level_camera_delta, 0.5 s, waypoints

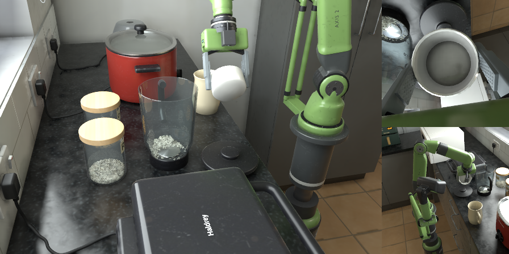R 100 361 809, 8 87 -49, 98 1 18, 86. Camera 547, 1 52 86, 100 -2 0

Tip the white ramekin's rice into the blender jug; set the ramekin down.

R509609547565507507491
